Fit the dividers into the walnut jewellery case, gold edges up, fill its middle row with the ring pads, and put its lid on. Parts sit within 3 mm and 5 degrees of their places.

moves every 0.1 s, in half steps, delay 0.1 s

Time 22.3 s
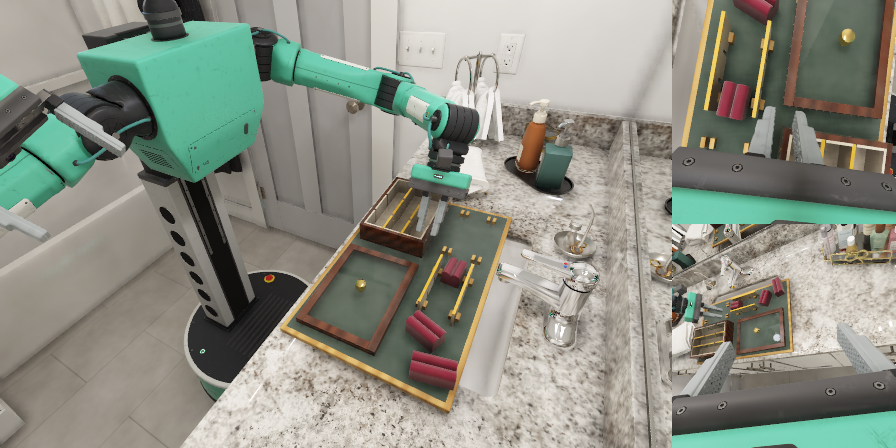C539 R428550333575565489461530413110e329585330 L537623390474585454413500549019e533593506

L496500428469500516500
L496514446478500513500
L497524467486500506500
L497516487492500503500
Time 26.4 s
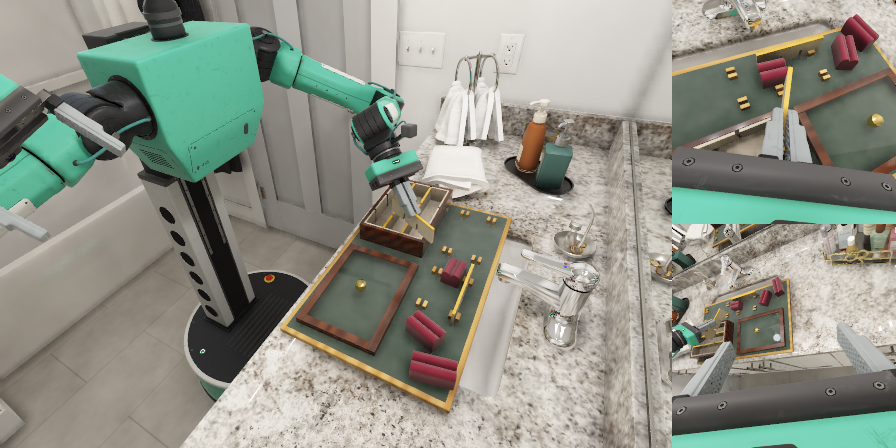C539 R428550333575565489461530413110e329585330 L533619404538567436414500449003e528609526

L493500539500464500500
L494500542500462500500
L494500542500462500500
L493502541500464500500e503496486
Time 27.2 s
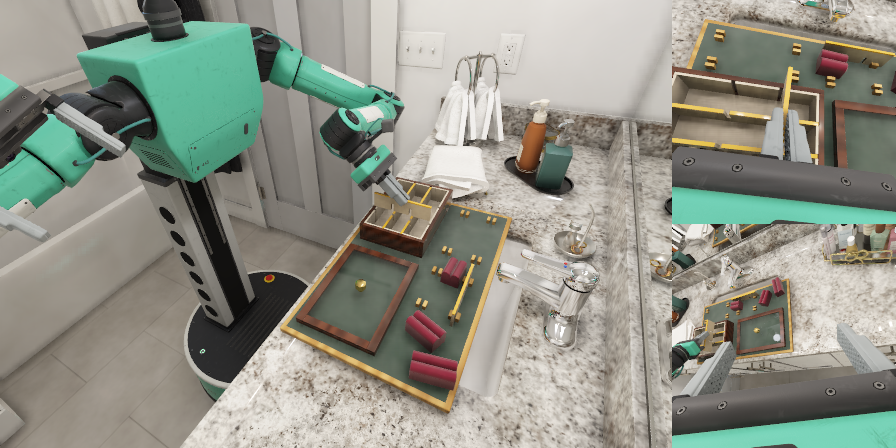C539 R428550333575565489461530413110e329585330 L530622419564566462449499414003e528610524

hold
L499498502
hold
L499500502
L502504501e504490500
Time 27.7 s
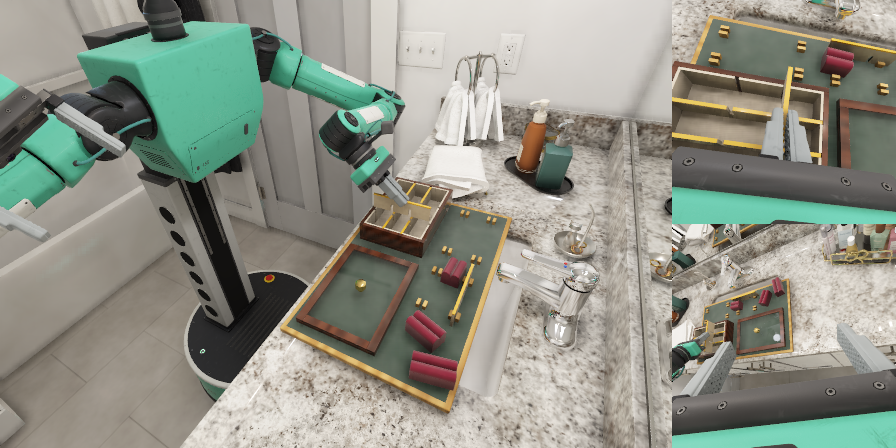C539 R428550333575565489461530413110e329585330 L530623419564567463450500413003e528609524

L502508501e508484502
L499508502e508482502
L498510504e506484501
L498510504e507486504
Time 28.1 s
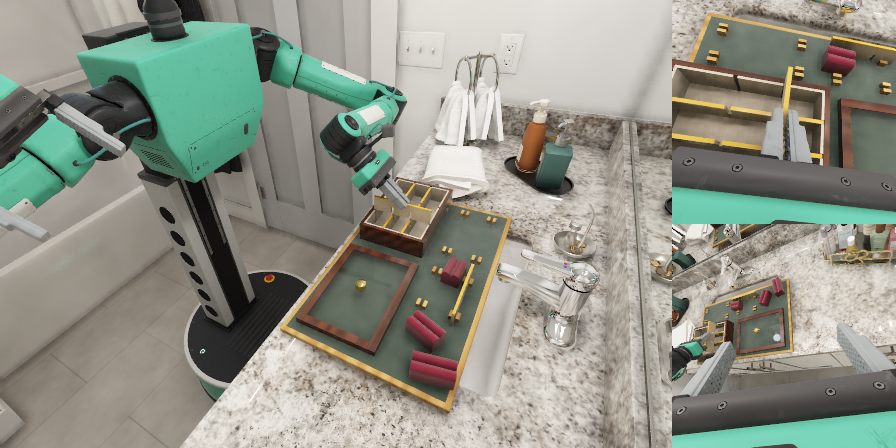C539 R428550333575565489461530413110e329585330 L531625419565567463450500413003e529607524

Le504490500
L499502502
hold
hold
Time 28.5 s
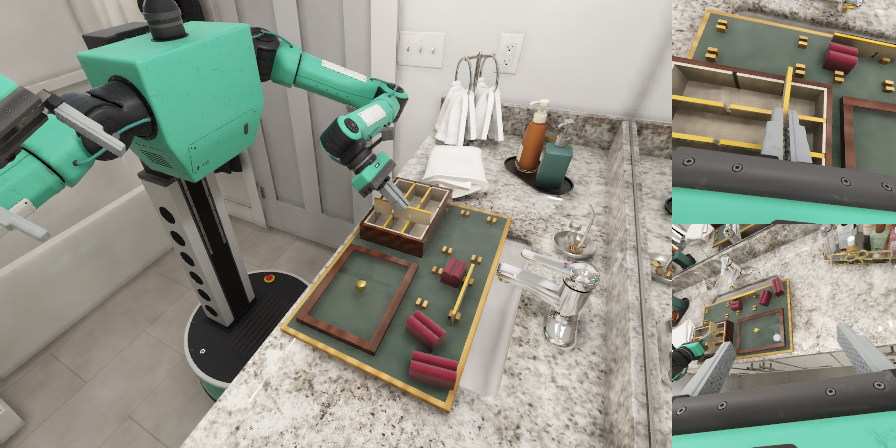C539 R428551333575565489461530413110e329585330 L531626419564567463450500413003e530605524

hold
L498510504
L498524504
L501530503
L501530503
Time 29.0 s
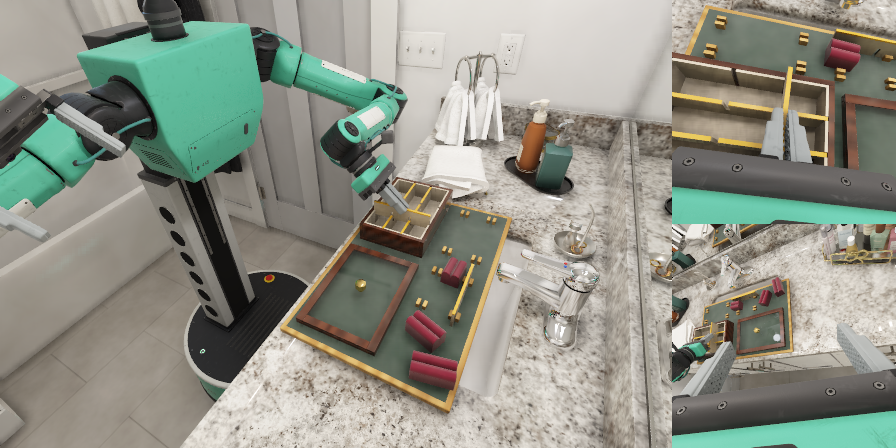C539 R428551333575565489461530413110e329585330 L531629419564567463450500413003e530606525

L499524502
L498518504
L498510504
hold
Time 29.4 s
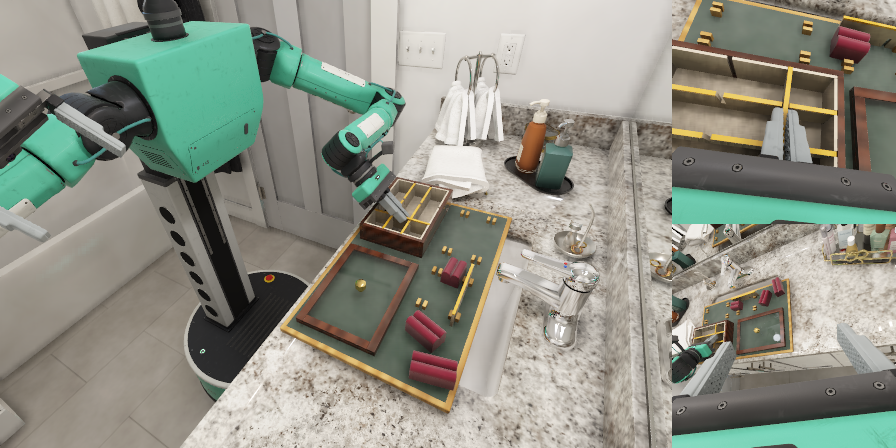C539 R428551333575565489461530413110e329585330 L531635419564567463450500413003e528609526

hold
L499500502500500500516
hold
hold
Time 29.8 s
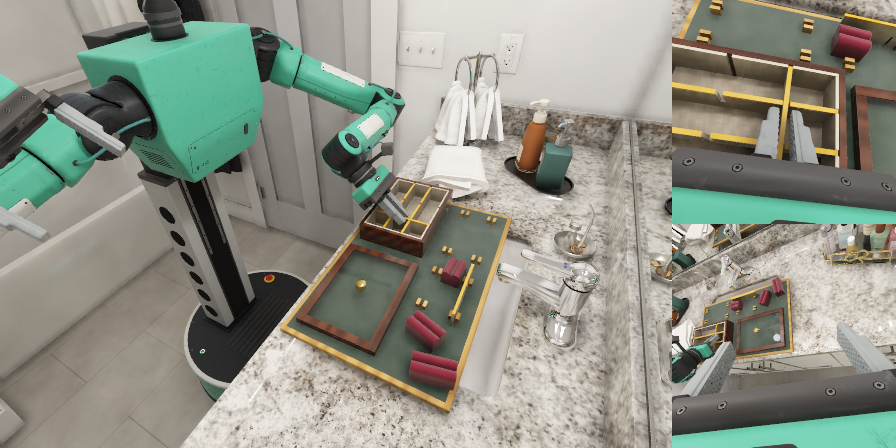C539 R428551333575565489461530413110e329585330 L531635419564567463450500413019e528609526

hold
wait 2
L499470502
L502442496500504500500e516468490
L507440481502516501500
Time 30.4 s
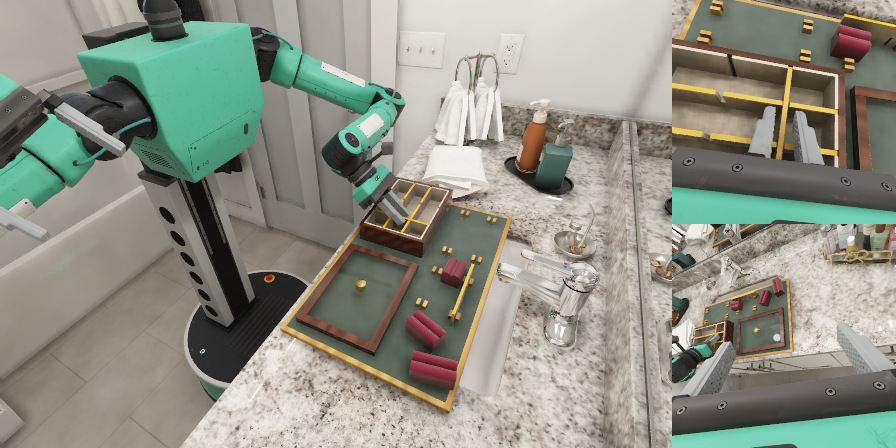C539 R428550333575565489461530413110e329585330 L531631419564567463450500413019e530606525

L515454467504528500500
L516470459504534500500
L516484456504536502500
L516494456504536502500
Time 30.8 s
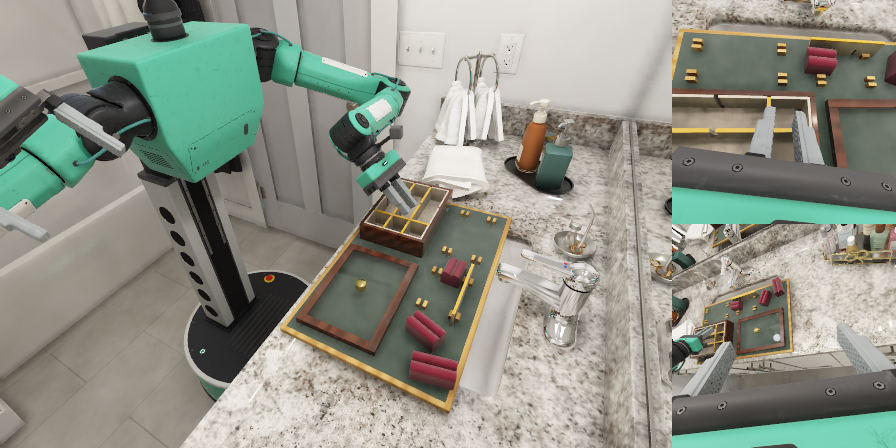C539 R428551333575565489461530413110e329585330 L533623412557568454435502424019e532600524

L516496459504536502500
L516498459504536502500
L514498460504536502500
L514498460504536500500e507474486
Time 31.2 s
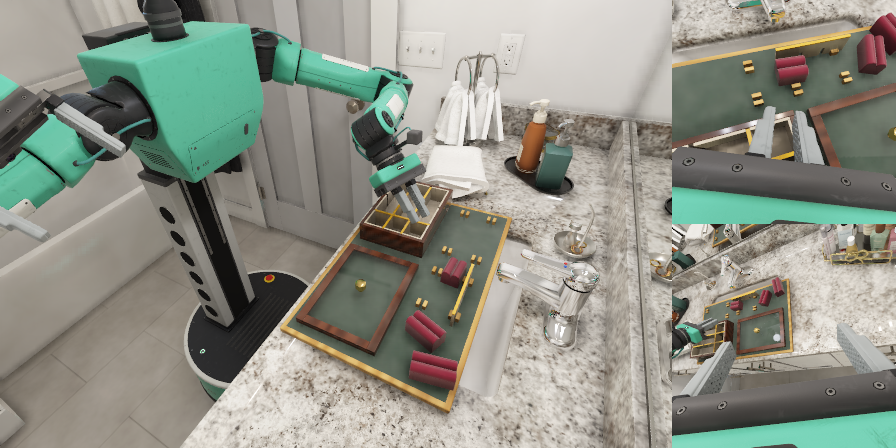C539 R428550333575565489461530413110e329585330 L537622402541571443417504444019e534596524

L514498460504536500500
L514498460504536502500
L514500460504534502500
L516496461504536502500
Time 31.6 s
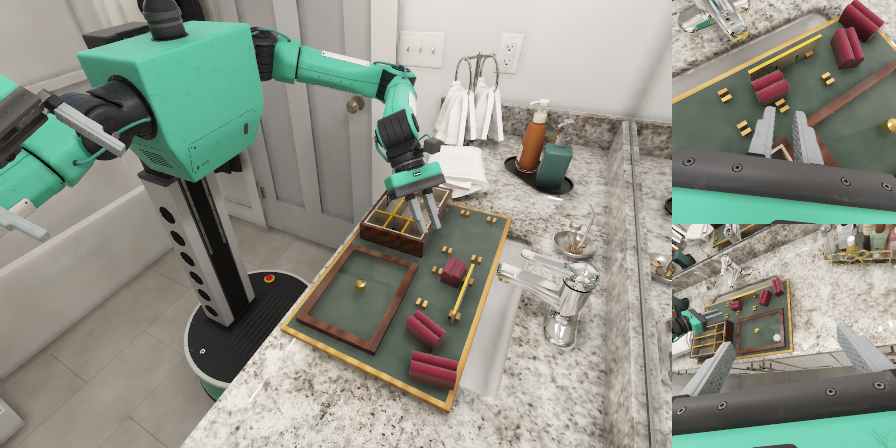C539 R428551333575565489461530413110e329585330 L540622393524573437405505469019e535591520

L515498463504536500500
L515498463504536500500
L513498462504536502500
L513496462504536502500
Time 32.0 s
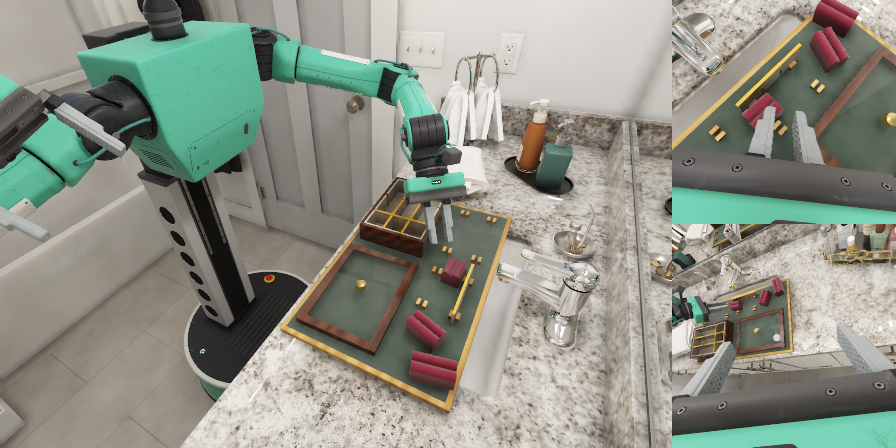C539 R428551333575565489461530413110e329585330 L544622383506576435400505495019e535587512

L515496463504536500500
L515496463504536500500
L514498464504536500500
L515502465504536500500
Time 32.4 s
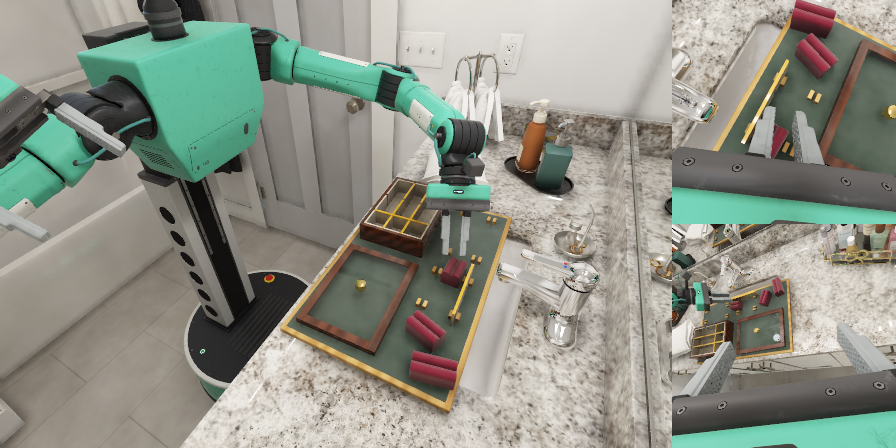C539 R428551333575565489461530413110e329585330 L547622374488578439403503523019e533586499

L515506467504534500500
L509516473503526499500
L506524483501518498500
L505518496500510500500
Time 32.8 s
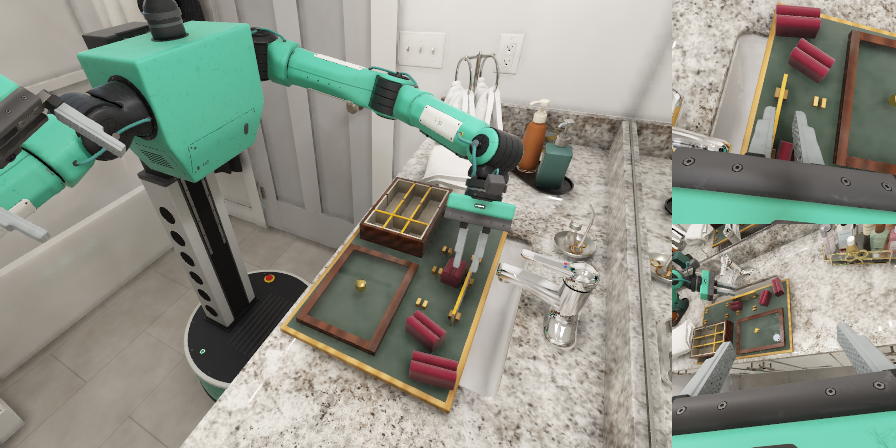C539 R428551333575565489461530413110e329585330 L550624366473580446411501546019e527584482

L501504503500502500500
hold
hold
L501518503
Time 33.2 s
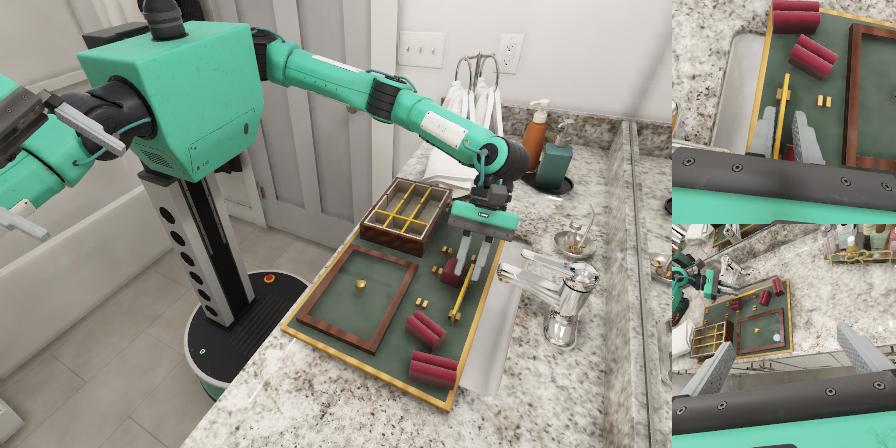C539 R428550333575565489461530413110e329585330 L551627365471580448413501550019e526585478

L501536503
L498540504
L498532504
L498522504
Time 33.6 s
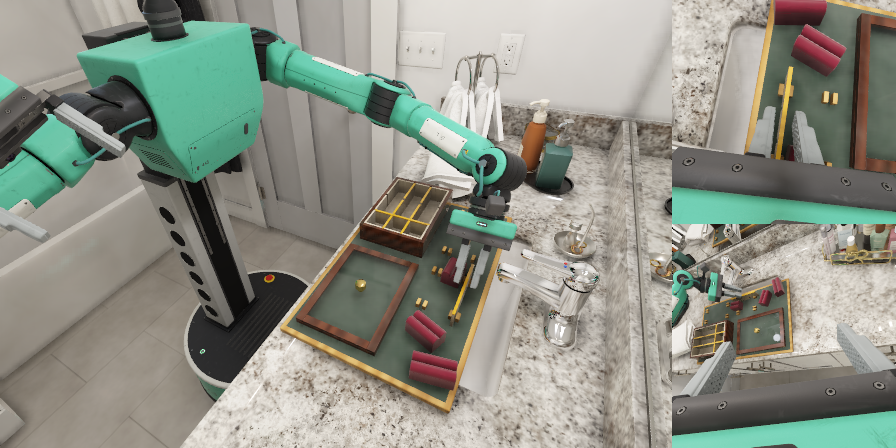C539 R428551333575565489461530413110e329585330 L551633365471580448413501550019e525588478

L498512504
L498506504
hold
hold
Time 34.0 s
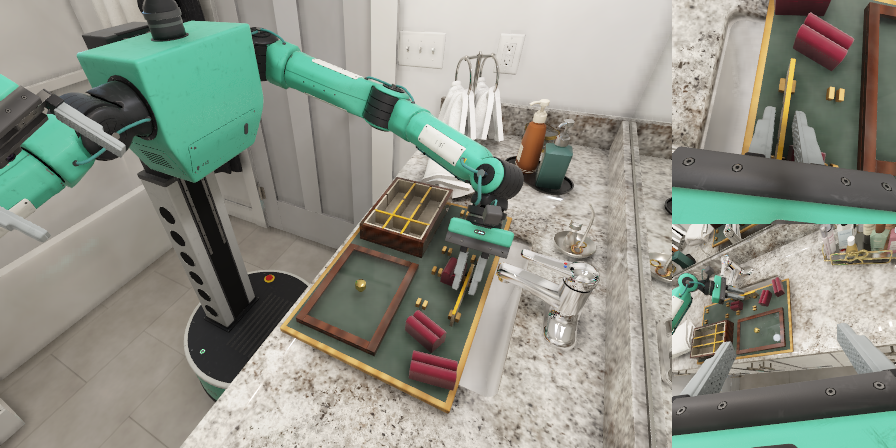C539 R428550333575565489461530413110e329585330 L551637365471580448413501549019e524589477

hold
L498498504500500500480
hold
hold
hold
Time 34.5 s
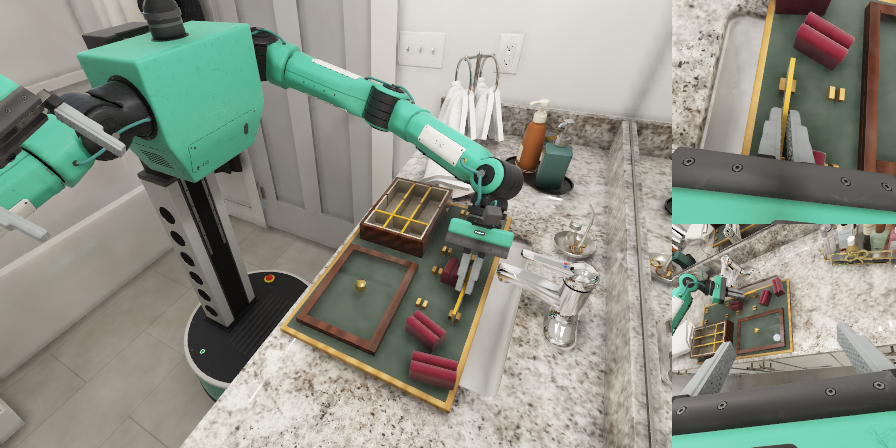C539 R428551333575565489461530413110e329585330 L551637365471580448413501549004e524589477

L498482504
L498456504
L497432510500494500500
L494420524500486500500
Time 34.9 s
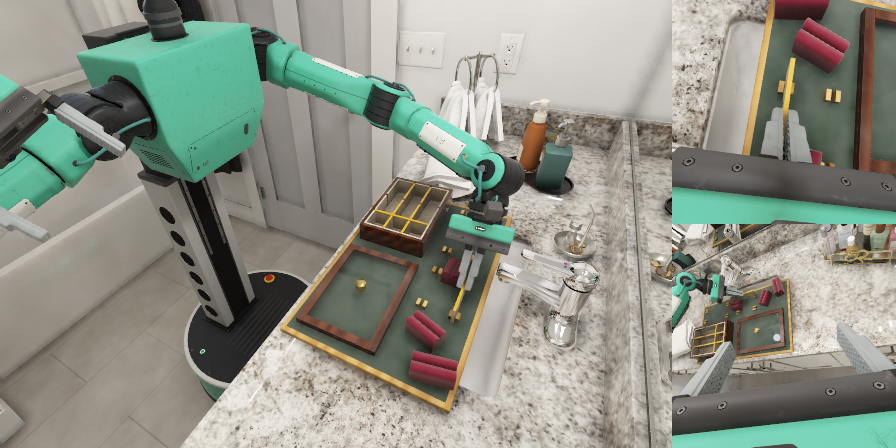C539 R428551333575565489461530413110e329585330 L551633365471580448413501549003e525588478

L493432539500478500500
L492458552500470500500
L491482558499464502500
L488494559499462502500
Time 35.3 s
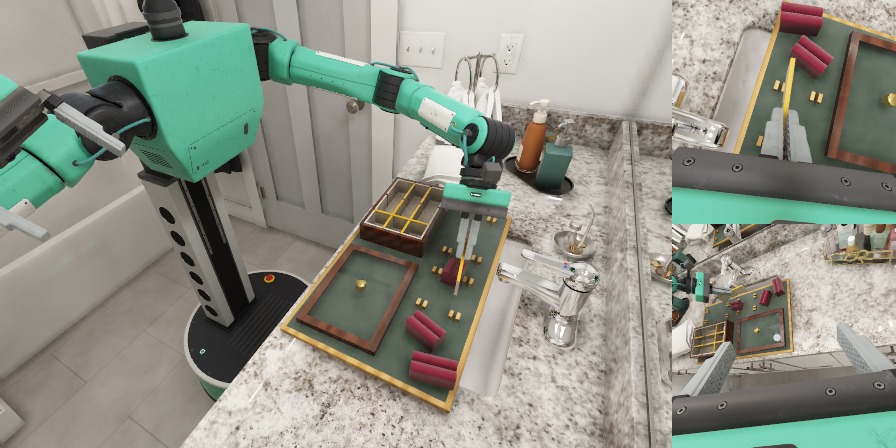C539 R428550333575565489461530413110e329585330 L550620373481581444406501534003e532583492

L488498559499464502500
L488500559500464500500
L488500559500464500500
L488498559500462500500
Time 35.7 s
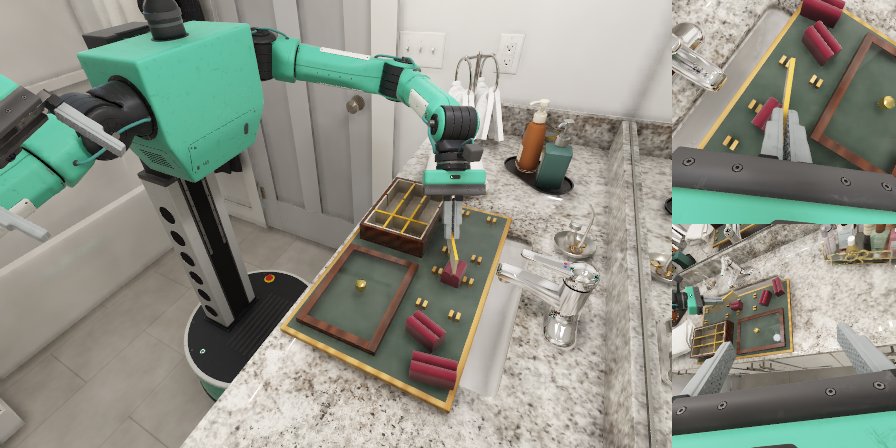C539 R428550333575565489461530413110e329585330 L547619387499580440400501503003e537582514

L490498560499462502500
L490500560499464502500
L490500560500464500500
L491498558500462500500
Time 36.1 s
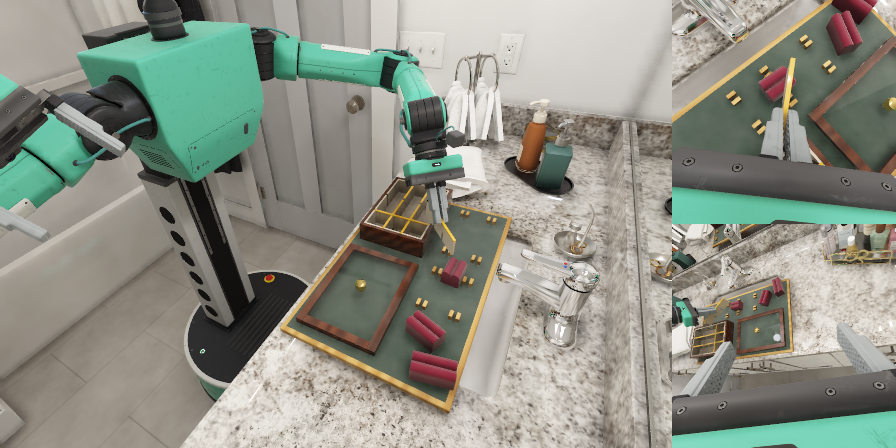C539 R428550333575565489461530413110e329585330 L545620398513579441402501479003e537582524

L489498557502462501500
L488498559502462501500
L490498560500462500500
L490500560500464500500
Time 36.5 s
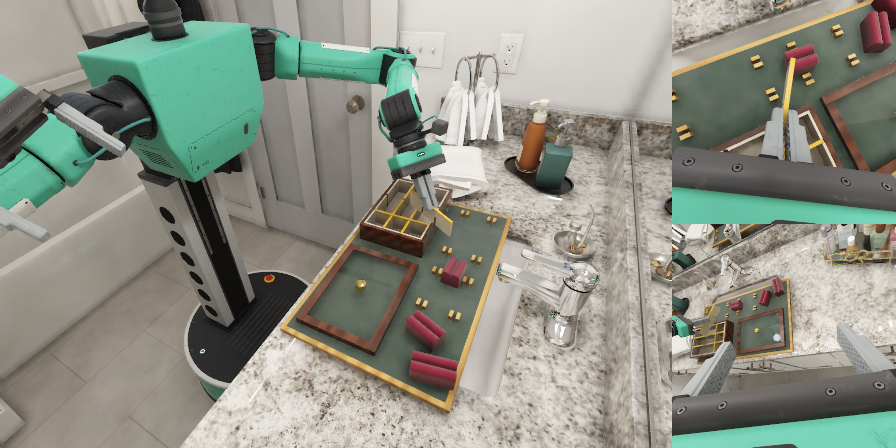C539 R428551333575565489461530413110e329585330 L543619410530580447412501452003e537582532

L490500560500464500500e498498521
L488500559500464500500
L490500560500462500500
L490502560500462500500
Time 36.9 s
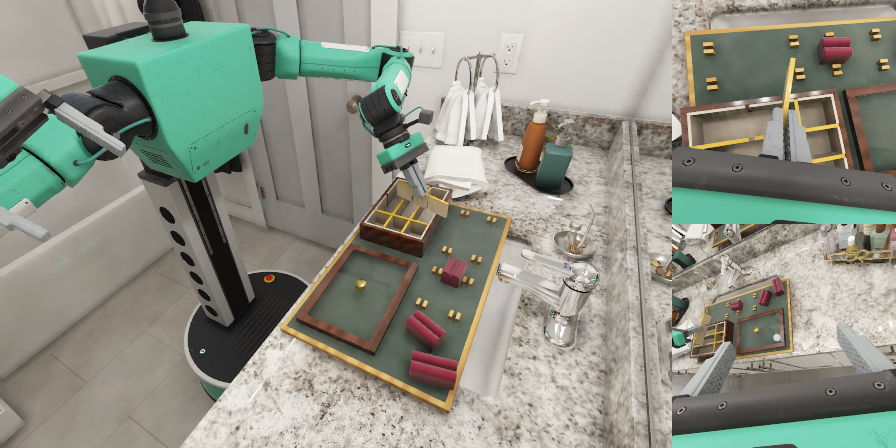C539 R428551333575565489461530413110e329585330 L540620423543579457429500429003e536583538

L491508554500468500500
L493518541500476500500
L494518526502484501500
L496510512
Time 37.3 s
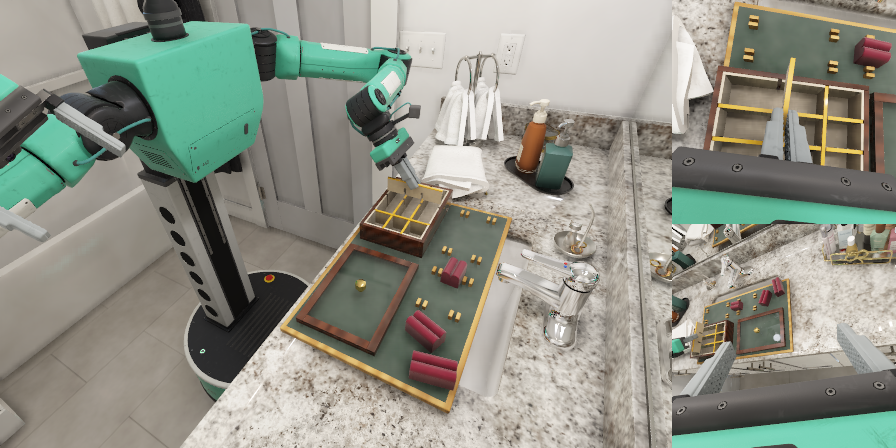C539 R428550333575565489461530413110e329585330 L538622434552579468448500415003e535585541

hold
hold
hold
L501502503
L502506501
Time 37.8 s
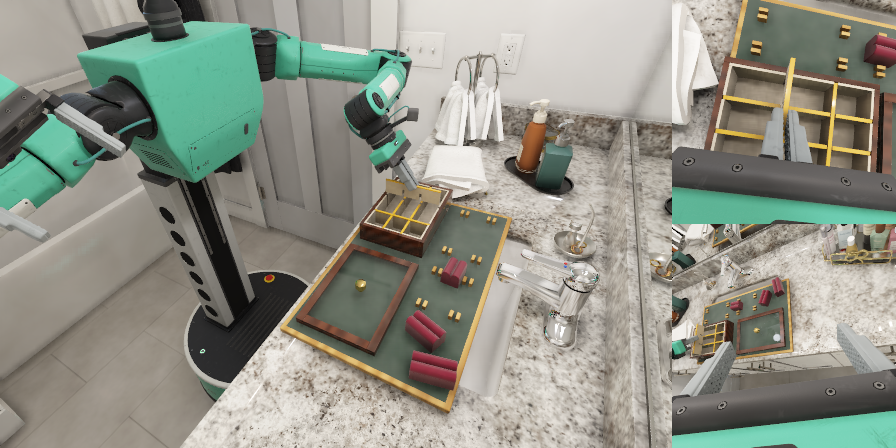C539 R428551333575565489461530413110e329585330 L538623435552580470451500413003e535586541

L501508503
L499508502
L499510502
L499508502
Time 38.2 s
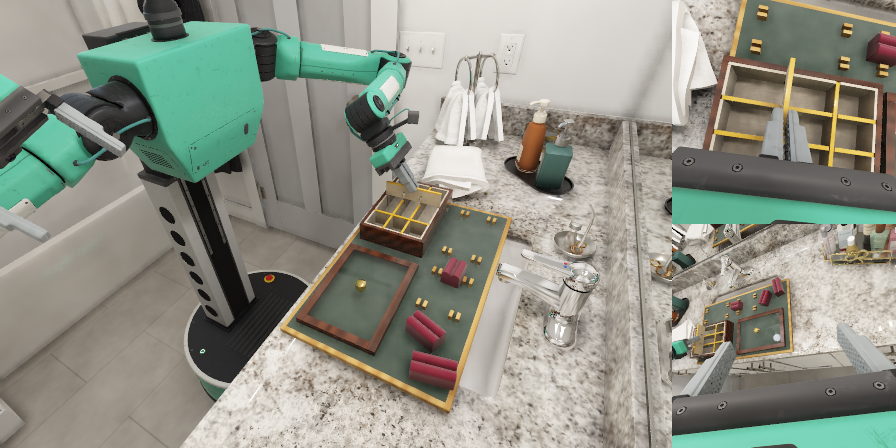C539 R428551333575565489461530413110e329585330 L538626435552580470451500413003e535587541

L498504504
hold
hold
hold
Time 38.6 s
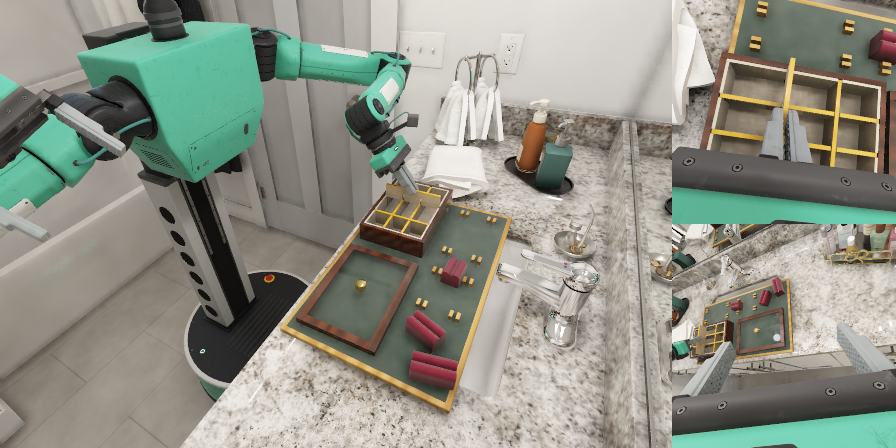C539 R428551333575565489461530413110e329585330 L538627435552580470451500413003e535588541

L499512502
L499526502
L501530503
L501530503e497508501
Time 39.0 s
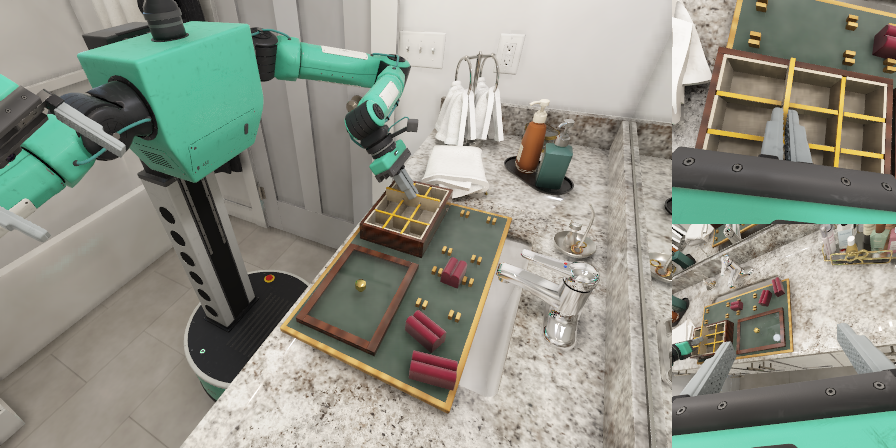C539 R428551333575565489461530413110e329585330 L538630435552580470451500413003e534589541

L498526504
L498518504
hold
L499502502
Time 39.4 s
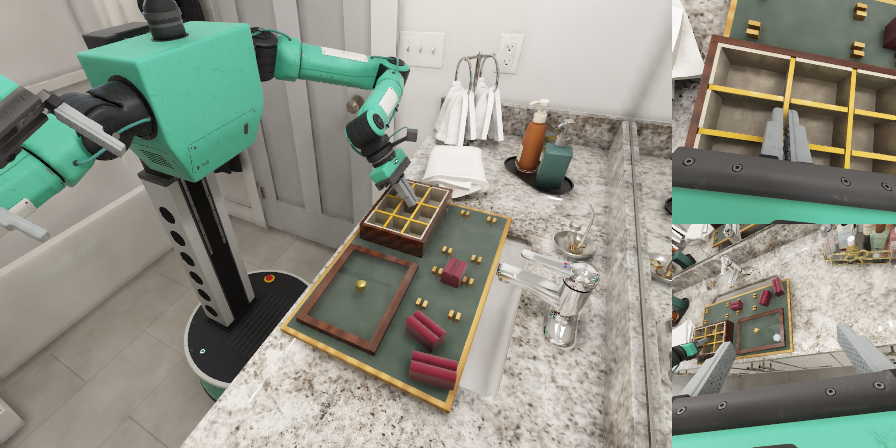C539 R428551333575565489461530413110e329585330 L538635435552580470451500413003e534591541

hold
hold
L499502502499500502516
hold
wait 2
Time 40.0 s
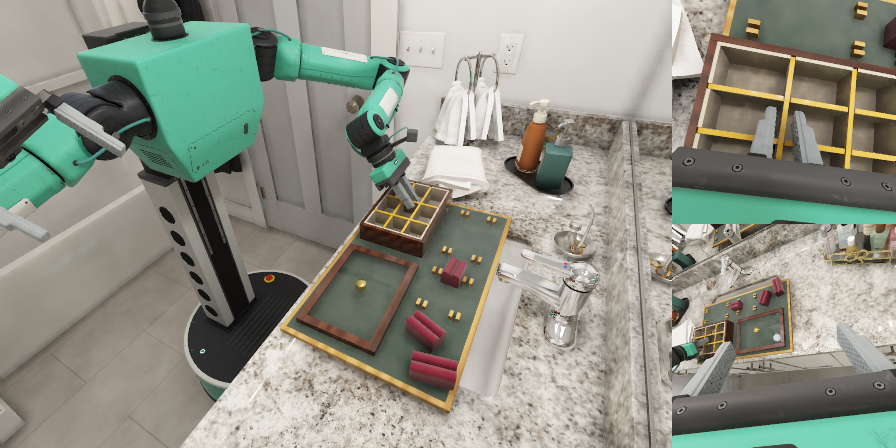C539 R428551333575565489461530413110e329585330 L538636435552580470451500413019e534591541

hold
hold
L499470502500500500540
L501444498499500497540
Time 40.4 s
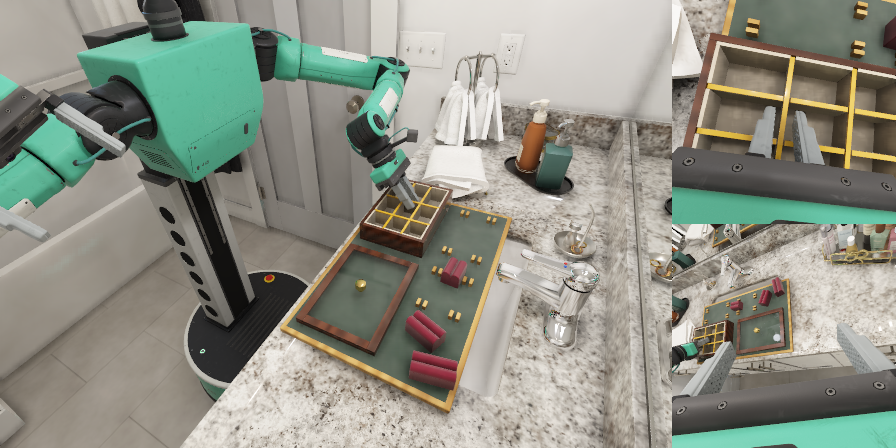C539 R428551333575565489461530413110e329585330 L538635435552580470451500413019e534591541

L506438471498502495540
L511446443496502494500
L518464421493502492500
L521484410492504489500e506496422
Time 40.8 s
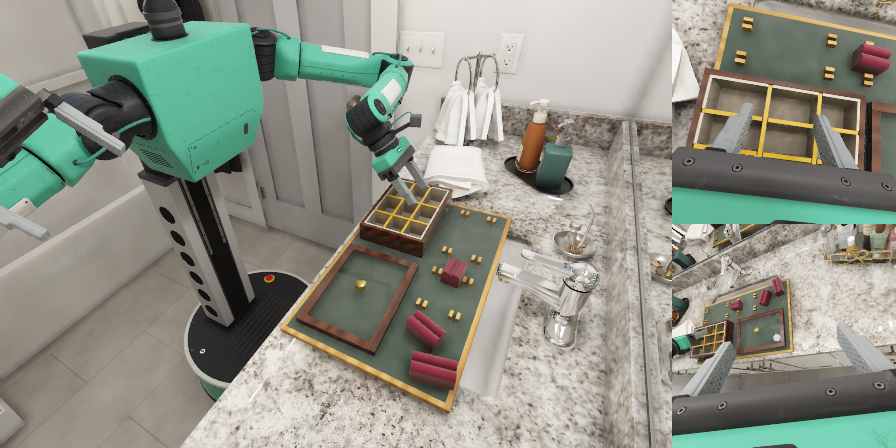C539 R428550333575565489461530413110e328585330 L540623426555578468450500414065e536587535

L521494405493504487500e502500420
L520496407493502487500e498502420
L520498409492502489500
L520498407492504489500
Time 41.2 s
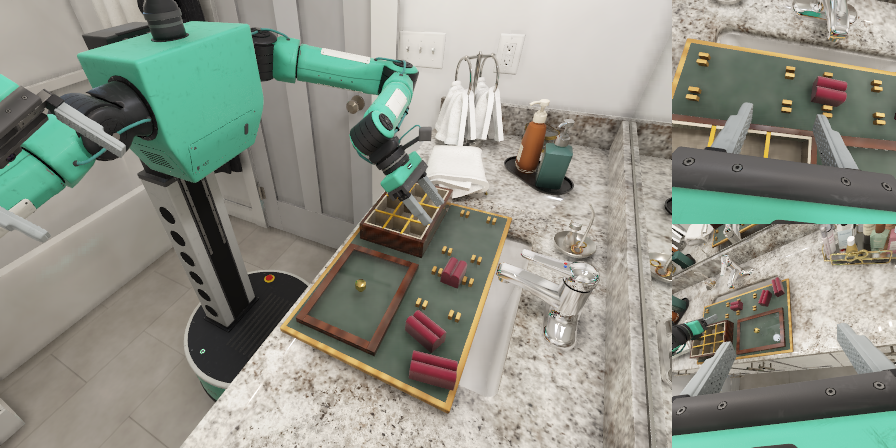C539 R428551333575565489461530413110e329585330 L545622405560571463448500415065e536587517

L520498409493504487500
L520500412492504489500
L515514436493504492500
L507524463496502494500
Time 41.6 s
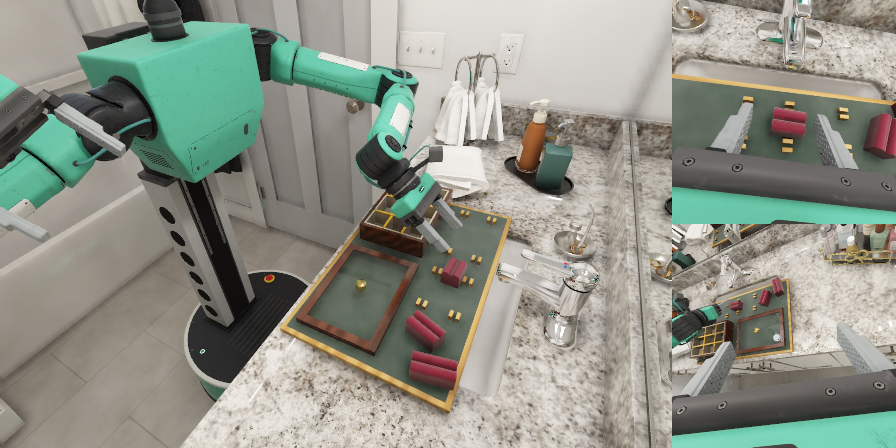C539 R428551333575565489461530413110e329585330 L550622385564565458446500416065e533588501

L503518486
L501504498
hold
hold
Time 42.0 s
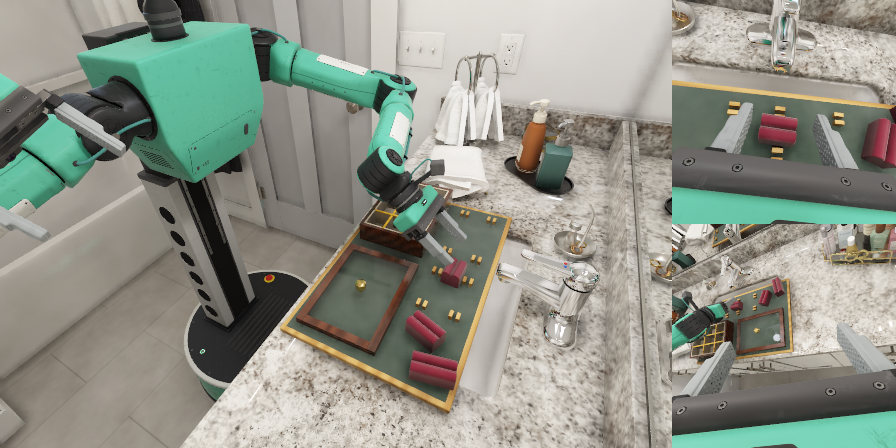C539 R428550333575565489461530413110e329585330 L550626381565563457445500416065e532590496

L498518504
L500536504
L501540503500502500500
L501532503
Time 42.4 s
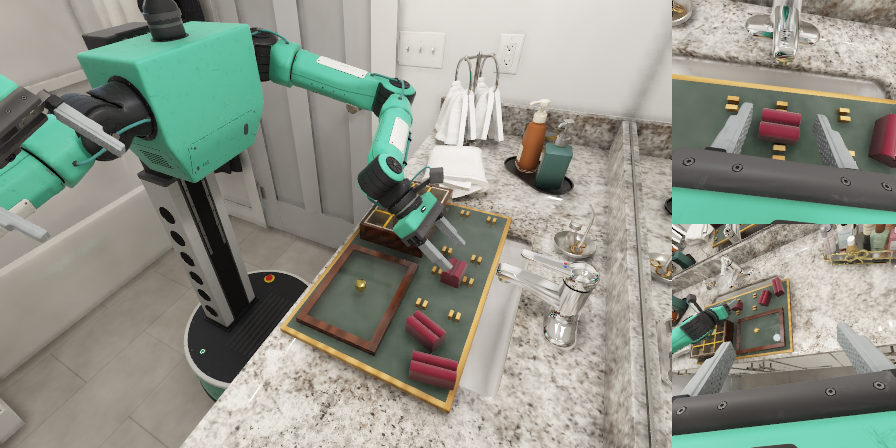C539 R428551333575565489461530413110e329585330 L551631381565563457445500417065e531593497

L498524504
L499514502
hold
L498500504
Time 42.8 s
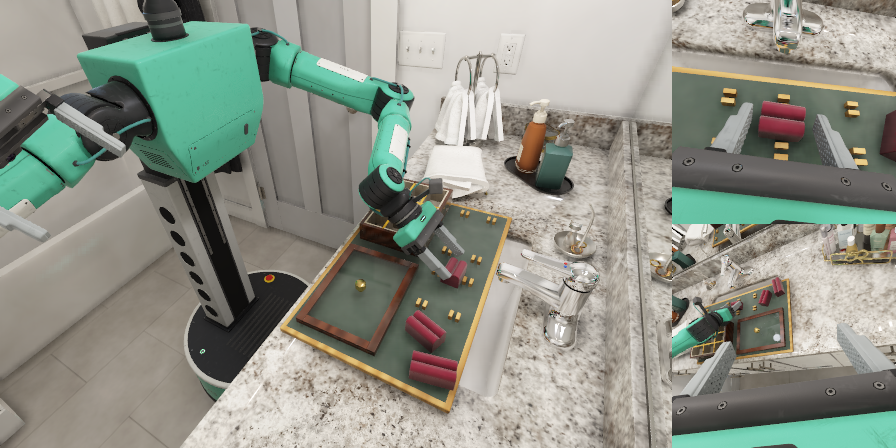C539 R428551333575565489461530413110e329585330 L551636381565563457444500417065e530596497

Le501494498
hold
hold
L499498502498500499460
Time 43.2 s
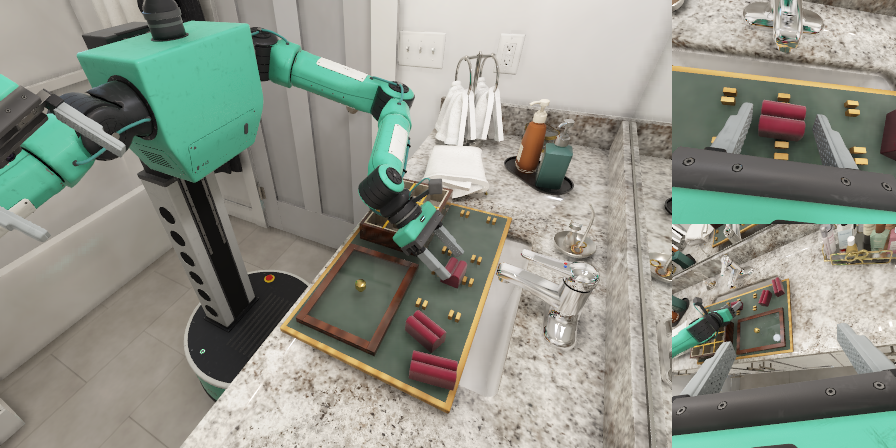C539 R428550333575565489461530413110e329585330 L550636381565563457444500417065e530595497

L499498502498500499460
L501498503500500500460
L500498504500500500490
L498494504500500500490
